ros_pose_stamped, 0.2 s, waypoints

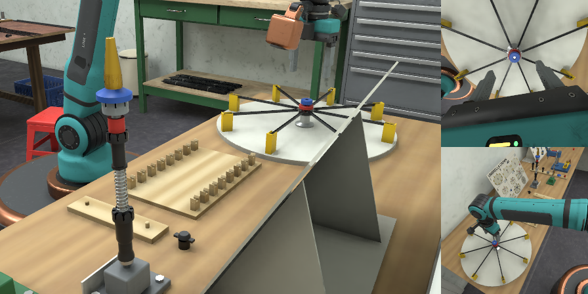R 701 287 146, 0 0 -100, 99 12 0, 80. Camera 1351 -613 403, -67 63 -39, 68 73 2
pose: {position: {x: 0.7008, y: 0.2872, z: 0.1458}, orientation: {x: 0.662, y: 0.749, z: 0.000, w: 0.003}}
gripper: {position: 0.0797}

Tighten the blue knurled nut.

pose: {position: {x: 0.7014, y: 0.2872, z: 0.1773}, orientation: {x: 0.662, y: 0.750, z: 0.000, w: 0.002}}
